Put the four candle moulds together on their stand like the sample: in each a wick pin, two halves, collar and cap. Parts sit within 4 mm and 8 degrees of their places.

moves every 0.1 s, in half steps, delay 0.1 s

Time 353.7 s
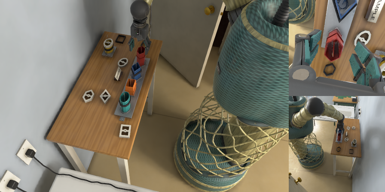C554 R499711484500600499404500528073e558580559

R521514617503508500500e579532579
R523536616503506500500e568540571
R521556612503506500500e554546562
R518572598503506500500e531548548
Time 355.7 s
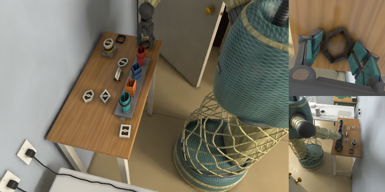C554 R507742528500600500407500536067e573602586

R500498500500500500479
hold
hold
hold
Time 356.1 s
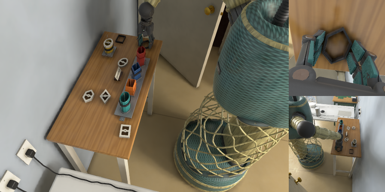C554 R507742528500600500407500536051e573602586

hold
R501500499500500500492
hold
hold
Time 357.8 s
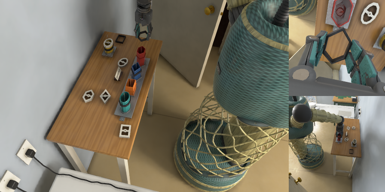C554 R502704499500600501403500526051e573581570

R492520443e452496463
R496524467497498500500e465504479
R497518486
R499508496
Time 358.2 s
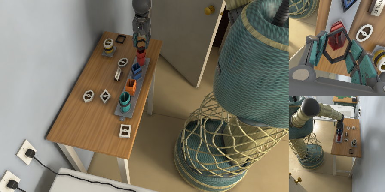C554 R500708486500600500402500522051e562579561

hold
hold
R501508499
R501518499
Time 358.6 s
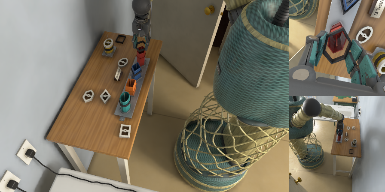C554 R500709486500600500402500522051e561579560

R501522499
R501520499
R501514499
R500512500
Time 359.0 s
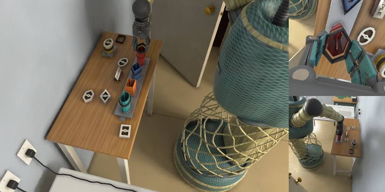C554 R500713486500600500402500522051e558580559

R500518500
R500526500e483510497
R501528499e482512496
R503536500e476514493
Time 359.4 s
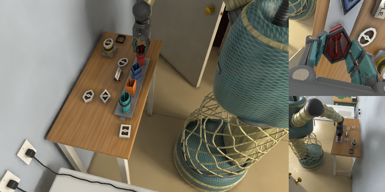C554 R500716486499600500402499522051e556580559

R500532500e477512491
R500524500e483510494
R501514501e490506496
R500502500e497500500
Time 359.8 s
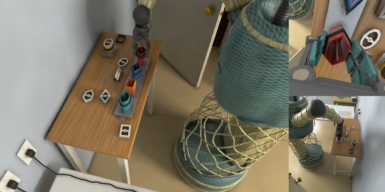C554 R500722486500600500402500522051e553582557

hold
hold
R501498499500500500513
R501498499
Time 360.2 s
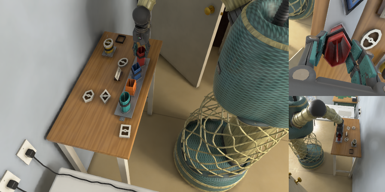C554 R500722486500600500402500522051e552583557

hold
hold
hold
hold
R500486500
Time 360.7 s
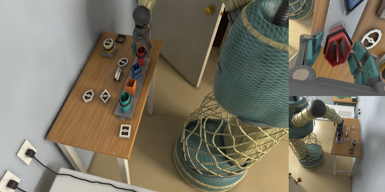C554 R500722486500600500402500522064e552582557

R500470500
R500448500e534486514
R500432500e544484518
R492436511e544488521
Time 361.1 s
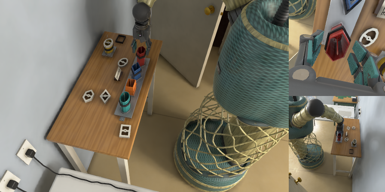C554 R500716486500600500402500522064e557581559

R483454525e534498523
R470480547e523514531
R456500566500500500507e514526537
R446520585500502500500e507538541
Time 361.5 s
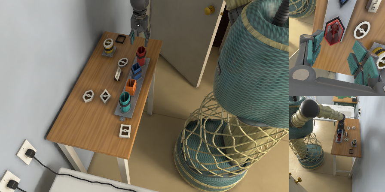C554 R497705492500600500402500522064e565580565

R438532599e501546541
R435546605501502501500e494550537
R433560606e484554533
R433566606501502501500e479556527
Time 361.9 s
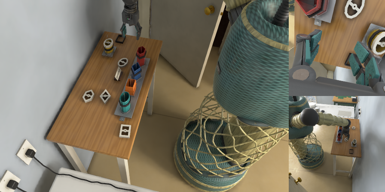C554 R484712512500600499403501523071e565590574

R435564602e477554523
R443560588501502501500e477548517
R455552571e477540511
R469538548e483528506
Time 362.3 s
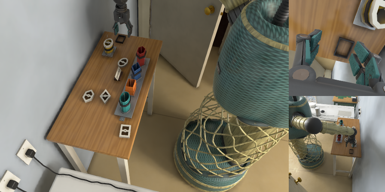C554 R471726533501600499403501524071e561602579

R482524530503502503500e489516503
R492510511
hold
R500498497
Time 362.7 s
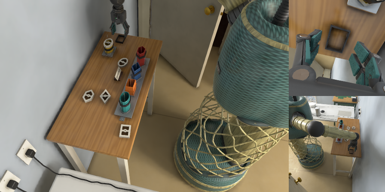C554 R466732541500600500403500525071e558606580

hold
R501502499
R501518499
R501534499500498500500
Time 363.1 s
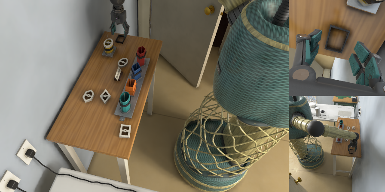C554 R466732541500600500403500525071e558606580

R501538499
R501534499500500500494
R501526499500500500500
R500518497e493514501
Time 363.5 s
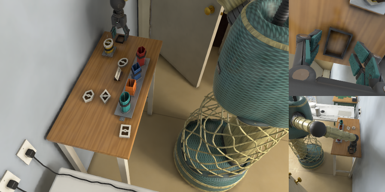C554 R467739541500600500403500524068e554609579

R499510499
hold
hold
R501498499500500500479
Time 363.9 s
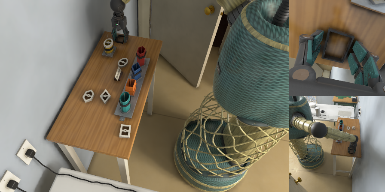C554 R466742541500600500403500524065e553611579

hold
hold
hold
hold
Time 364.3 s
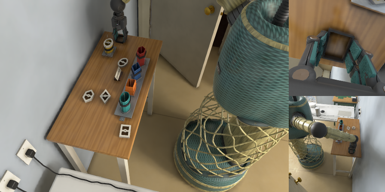C554 R467742541500600500403500524049e554610579

hold
R500490497500500500492
R501478496
R503458486
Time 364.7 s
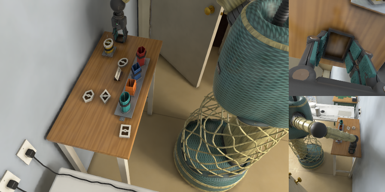C554 R466741541500600500403500524049e554610579

R507440473
R509422455e518460490
R513412439e518454484
R517408421e514446475
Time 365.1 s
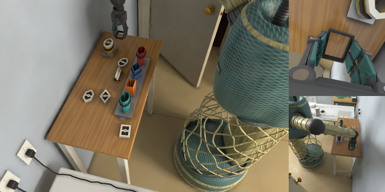C554 R468727534500600500403500524049e557604578

R518408405e507444465
R520420398e499448459
R520434395500498500500e492452455
R521458394e480460452
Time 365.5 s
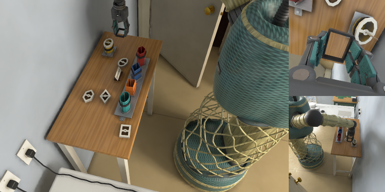C554 R472709514499600500403499524049e559592571

R520476395499498499500e472466449
R520492395e465472445
R520498395e463476441
R521500394e463478438
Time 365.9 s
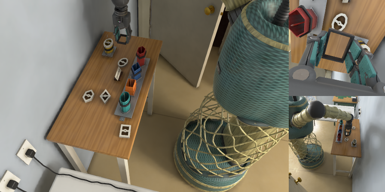C554 R476704492500600501403500523049e554583560

R521500394e462478436
R520500395e462480434
R520500395e463482429
R520502395499498499500e465484428
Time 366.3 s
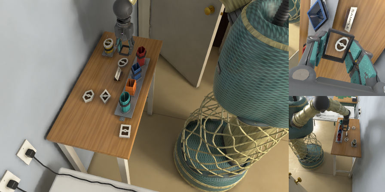C554 R480704469500600501403500523049e546578545

R520500395e466484426
R520500398e468486425
R520500401e472488426
R517502415e476492436
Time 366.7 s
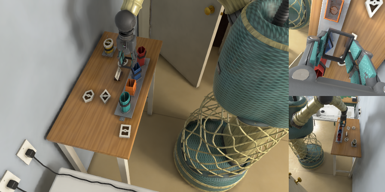C554 R484704448500600501402500522049e539574528

R513504431e482496448
R509512449499498501500e482502459
R506524466
R504540482
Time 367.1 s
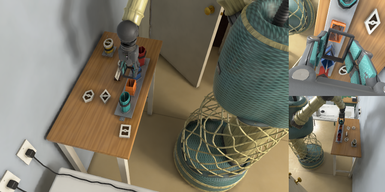C554 R487706434500600501402500521049e534573516

R501548493
R500542500
R500528503
R500512500
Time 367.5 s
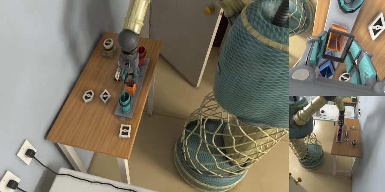C554 R487715432500600500402500521049e529576510

hold
hold
hold
R503508500
R503518500
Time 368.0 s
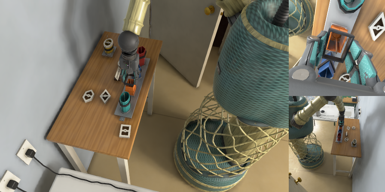C554 R487716432500600500402500521049e529576510

R503522500
R501518499
R500516500
R500514500e490512501
